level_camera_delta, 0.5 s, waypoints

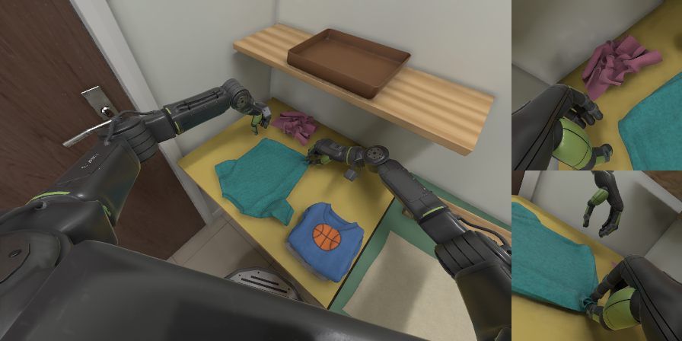R 201 574 446, -39 90 20, -62 -42 66, 0, tips 13 37 124, 16 52 125, 6 44 66, -10 41 58, -21 41 52. L 18 523 563, 0 100 -1, -63 -1 -78, 36, tips 15 -21 124, 21 -72 125, 4 -72 125, -12 -73 122, -27 -75 109. Base. Head 14 55. Camera 602, 0 82 57, 100 0 0

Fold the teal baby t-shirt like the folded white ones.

R500500500500500500518t502487500i499517500m500498508r500499508l500499507 L500500500500499499500t500500501i500500500m500500500r499500500l500500500 B500500500 E500500
